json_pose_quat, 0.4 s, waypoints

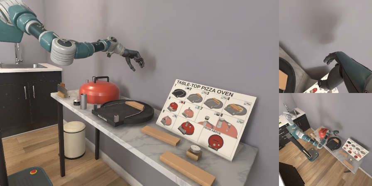R 629 -480 1167, 25 -57 -78, 95 1 30, 62, tips 15 9 124, 24 85 126, 6 86 125, -10 40 66, -22 39 59. Base. Camera -137 -1206 1284, 72 65 -26, 69 -72 9
{"arm": {"position": [0.629, -0.480, 1.167], "rotation": [0.311, 0.695, 0.639, -0.106], "gripper": 0.062, "thumb": [0.015, 0.009, 0.124], "index": [0.024, 0.085, 0.126], "middle": [0.006, 0.086, 0.125], "ring": [-0.010, 0.040, 0.066], "little": [-0.022, 0.039, 0.059]}, "base": [0.000, 0.000, 0.000]}

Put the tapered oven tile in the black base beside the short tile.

{"arm": {"position": [0.631, -0.455, 1.162], "rotation": [0.318, 0.666, 0.665, -0.115], "gripper": 0.068, "thumb": [0.015, 0.006, 0.124], "index": [0.024, 0.088, 0.126], "middle": [0.006, 0.089, 0.125], "little": [-0.021, 0.039, 0.060]}}
